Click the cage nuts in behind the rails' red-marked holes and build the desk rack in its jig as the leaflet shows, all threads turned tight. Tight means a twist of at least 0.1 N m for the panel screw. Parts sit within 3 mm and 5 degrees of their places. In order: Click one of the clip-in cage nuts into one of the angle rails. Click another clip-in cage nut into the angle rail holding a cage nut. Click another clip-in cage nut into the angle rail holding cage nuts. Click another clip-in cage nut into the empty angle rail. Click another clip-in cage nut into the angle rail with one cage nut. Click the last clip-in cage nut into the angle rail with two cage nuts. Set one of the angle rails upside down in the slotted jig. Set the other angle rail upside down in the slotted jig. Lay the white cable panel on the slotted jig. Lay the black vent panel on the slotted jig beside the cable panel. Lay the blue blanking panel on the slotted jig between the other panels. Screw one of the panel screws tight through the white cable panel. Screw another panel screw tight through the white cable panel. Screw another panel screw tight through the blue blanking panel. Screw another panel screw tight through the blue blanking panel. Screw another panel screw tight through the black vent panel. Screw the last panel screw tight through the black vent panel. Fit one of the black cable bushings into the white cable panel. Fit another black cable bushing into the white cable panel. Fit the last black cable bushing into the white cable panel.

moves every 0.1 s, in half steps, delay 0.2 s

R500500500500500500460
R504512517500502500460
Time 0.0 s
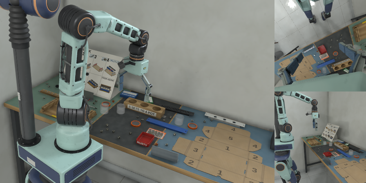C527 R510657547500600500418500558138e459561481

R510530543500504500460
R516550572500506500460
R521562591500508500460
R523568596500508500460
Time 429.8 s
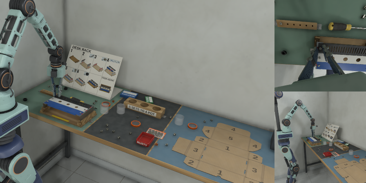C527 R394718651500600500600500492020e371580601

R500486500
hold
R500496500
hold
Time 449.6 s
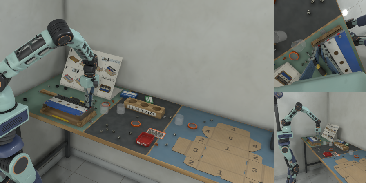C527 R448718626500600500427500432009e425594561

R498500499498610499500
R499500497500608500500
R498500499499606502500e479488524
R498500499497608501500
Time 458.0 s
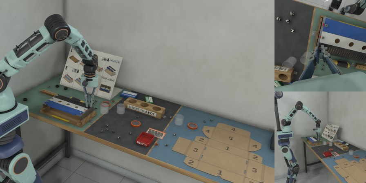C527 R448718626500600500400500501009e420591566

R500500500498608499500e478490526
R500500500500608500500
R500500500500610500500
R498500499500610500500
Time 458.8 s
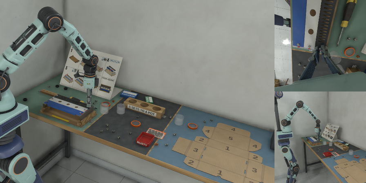C527 R448718626499600500508500600009e410585579

R500498500500608500500
R499498502498608499500
R499498502498610499500
R500498500498608499500
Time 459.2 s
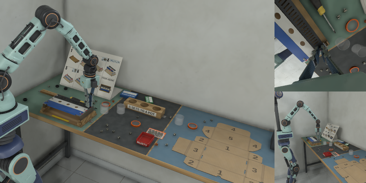C527 R448718626499600501578500563009e405585584

R500498500500608500500e477498525
R500498500499608497500
R500498500499600497500
R500498500498564499500
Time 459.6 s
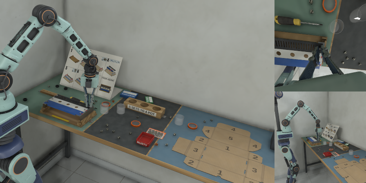C527 R448718626499600501599501486009e400585591

hold
hold
hold
R500498500500500500500
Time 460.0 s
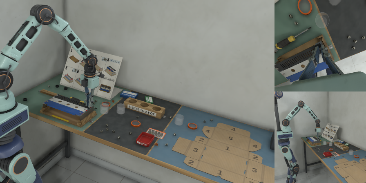C527 R448718626499600500581500441009e396585595

R500498500500498500510
R500498500500484500508
R498496499500466500500e511496485
R498500499500436500500
R500500500500408500500
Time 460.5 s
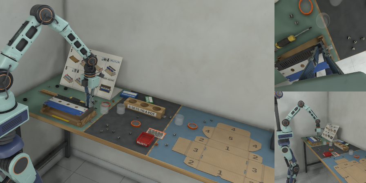C527 R448718627500600500584500445017e396585595

R500500500502394501500
R500500500502392501500
R501500498500394500500
R500500500499394502500e528502468
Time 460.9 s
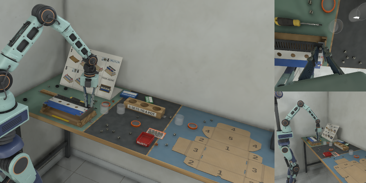C527 R448718627500600500600500504017e400584590

R500500500499394502500
R503500499502394501500
R499500502502392501500
R500500500500394500500
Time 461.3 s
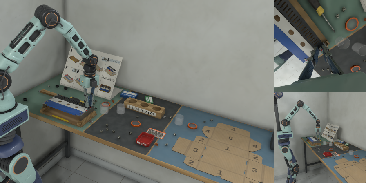C527 R448718626499600500567501574017e406584583

R500500500500394500500
R498502499499392502500e529510467
R498502499499394502500
R502500501502394501500
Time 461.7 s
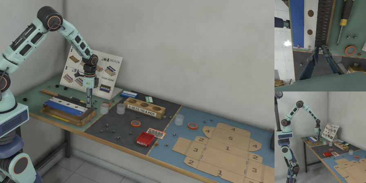C527 R448718627500600500493500600017e410585578

R500500500502394501500
R500500500499392502500
R500500500500394500500
R500500500502392501500e528516468
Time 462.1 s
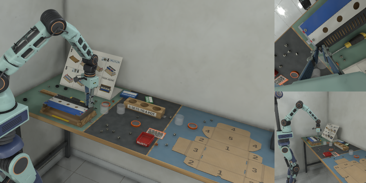C527 R448718626500600500423500564017e416588571

R500500500502392501500
R502500501500392500500
R500502500500392500500e525524471
R500500500500392500500
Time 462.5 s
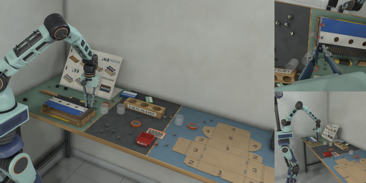C527 R448718626500600500402500480017e422592564

R500500500500394500500
R497500501500394500500
R500502500501392503500e528528470
R500502500501392503500
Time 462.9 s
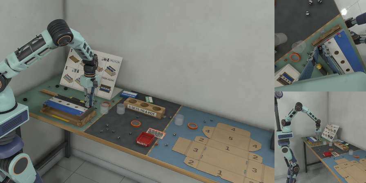C527 R448718626500600500438500422017e426595559

R500500500500394500500e522530472
R500500500501392498500
R500500500502392501500
R500500500501392503500
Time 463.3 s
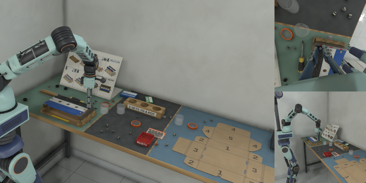C527 R448718626500600500513500401017e431601554

R500500500500394500500e519532480
R500500500501396498500
R500502500500422500500
R500504500500450500500
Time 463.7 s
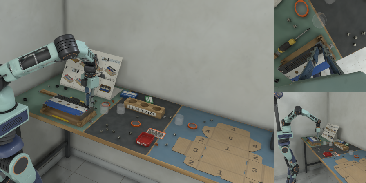C527 R448718626500600500581500441017e435608549

R500502500500476500500
hold
R500500500
hold
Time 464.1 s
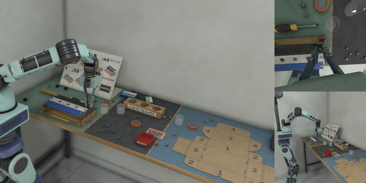C527 R448718626500600500598500479017e437611547

R500500500500502500483
R500500500500516500500
R500500500500534500500
R500500500500566500500e493486506
R500500500500596500500
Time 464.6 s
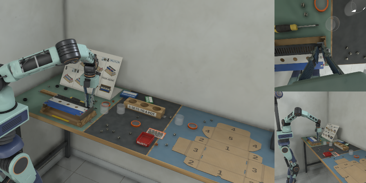C527 R448718626500600500597500474010e436610547

R500500500500606500500
R500500500500610500500e483470521
R500500500498610499500
R500500500498610499500
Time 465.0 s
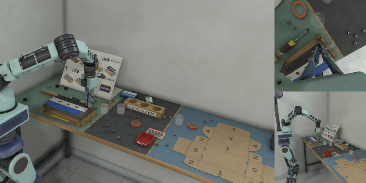C527 R448718626500600500563500423009e434606550

R500500500498608499500e479474524
R500500500500608500500
R500498500500610500500
R500498500498610499500
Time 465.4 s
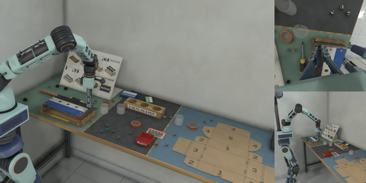C527 R448718626500600500477500403009e429598556

R500498500498610499500e477478529
R500498500498610499500
R500498500498610499500
R500498500498610499500
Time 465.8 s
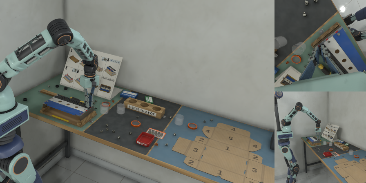C527 R448718626500600500418500442009e425594561

R500498500498610499500e478484528
R500498500498610499500
R500498500500608500500
R500498500500610500500
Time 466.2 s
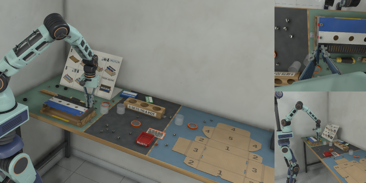C527 R448718626499600499402499521009e419590568

R500498500498608499500
R500498500498610499500e475488529
R500498500498610499500
R500498500498612499500
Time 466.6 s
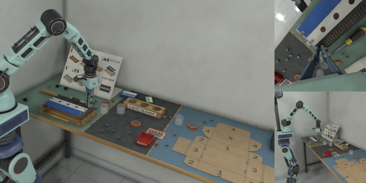C527 R448718626499600500448499586009e414587574

R500498500498608499500
R500498500499608497500e477494523
R500498500499608497500
R500498500500610500500
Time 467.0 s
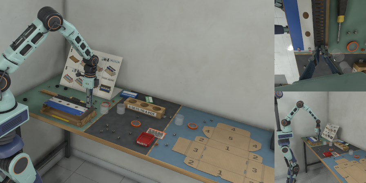C527 R448718626499600500527500596009e409585580

R500498500500610500500
R500498500498608499500
R500498500498608499500
R500498500498610499500
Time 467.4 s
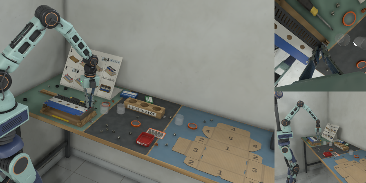C527 R448718626499600501589501546009e404585586

R500498500498610499500e476502527
R500498500498602499500
R500498500500562500500
R500498500500522500500
